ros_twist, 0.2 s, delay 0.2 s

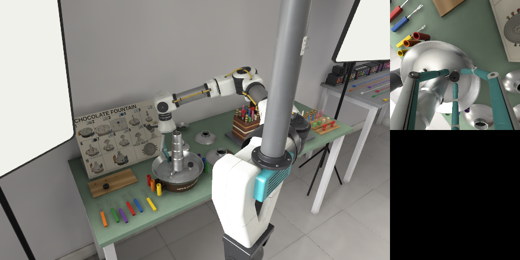R 575 -231 92, -17 4 -98, 29 -95 -9, 38, tips 0 -25 199, 22 12 199, -22 14 199. Base. Camera -228 483 907, 57 -63 -52, -74 -67 1

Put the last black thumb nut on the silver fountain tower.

twist: {linear: {x: -0.001, y: 0.001, z: 0.049}, angular: {x: 0.00, y: -0.02, z: 0.02}}
gripper: {position: 0.038}
thumb: {thumb_x: 0.000, thumb_y: 0.000, thumb_z: 0.000}
index: {index_x: 0.000, index_y: 0.000, index_z: 0.000}
middle: {middle_x: 0.000, middle_y: 0.000, middle_z: 0.000}
cmd_vel: {linear: {x: 0.000, y: 0.000}, angular: {z: 0.00}}
